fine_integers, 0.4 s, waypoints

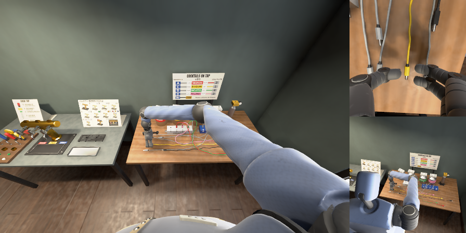R 762 166 43, 0 0 -100, -100 6 0, 28, tips 0 -26 159, 15 24 160, -15 25 160. Base. Camera 141 -9 971, 71 -5 -70, -8 -100 0
76240,16604,4325,-21584,22820,10,2759,0,-2567,15884,1517,2433,16007,-1517,2450,15987,0,0,0

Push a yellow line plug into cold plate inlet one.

76360,16470,87,-21598,22846,-132,2788,0,-2563,15886,1517,2412,15997,-1517,2483,15934,2,2,-1
